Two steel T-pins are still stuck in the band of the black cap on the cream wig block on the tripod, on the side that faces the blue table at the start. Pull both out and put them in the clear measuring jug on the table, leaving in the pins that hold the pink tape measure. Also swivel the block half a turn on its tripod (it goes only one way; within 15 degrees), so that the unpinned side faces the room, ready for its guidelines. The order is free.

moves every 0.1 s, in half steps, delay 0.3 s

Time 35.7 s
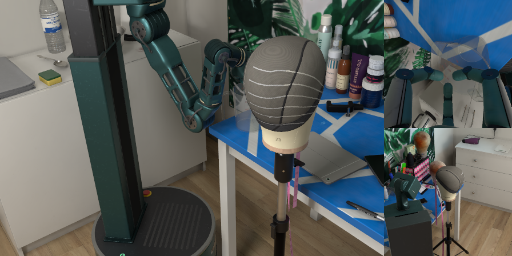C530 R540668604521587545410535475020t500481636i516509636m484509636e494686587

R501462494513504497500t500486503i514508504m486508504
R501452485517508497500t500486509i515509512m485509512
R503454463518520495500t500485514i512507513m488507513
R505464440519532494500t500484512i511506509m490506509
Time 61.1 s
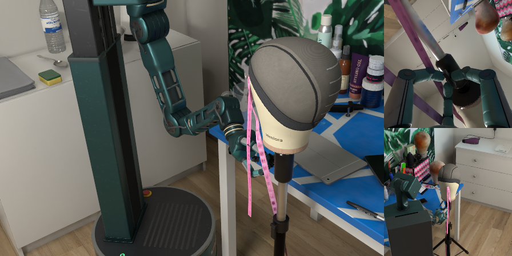C530 R542676501556500417536410524014t500484637i514508638m488507634e478694594

R504498502501498498500
hold
Rt500507495
hold
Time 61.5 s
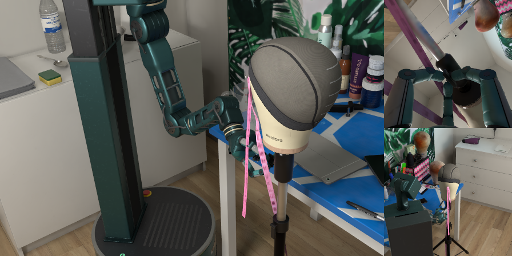C530 R542676501556500417533409523014t500484637i515508639m489506634e478694594

hold
hold
hold
hold
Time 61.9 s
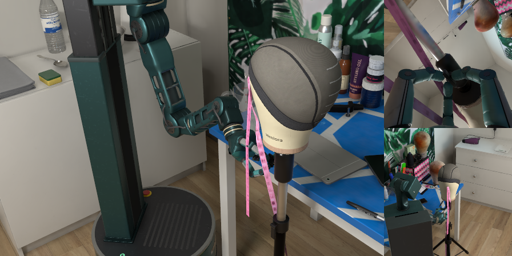C530 R542676501557500418533408523014t500484637i515509639m489506634e477694594

hold
hold
hold
hold
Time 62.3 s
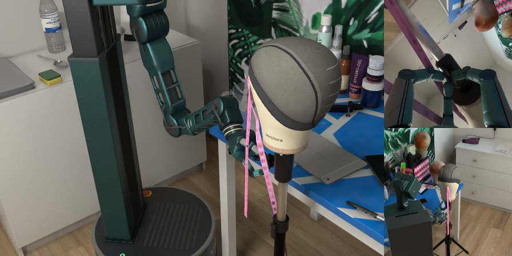C530 R542676501557500418533408523014t500484637i515509639m489506634e477694594

hold
hold
hold
hold
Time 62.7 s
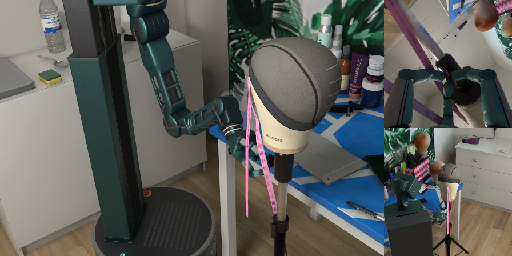C530 R542676501557500418533408523014t500484637i515509639m489506634e477694594

hold
hold
hold
hold
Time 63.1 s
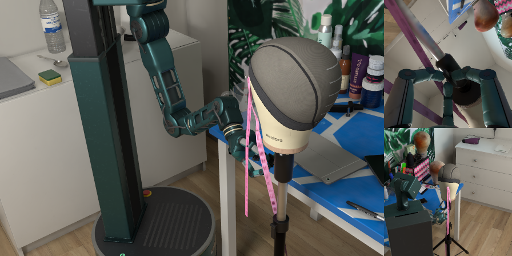C530 R542676501557500418533408523014t500484637i515509639m489506634e477694594

hold
hold
hold
Rt500502497i491495494m499501500
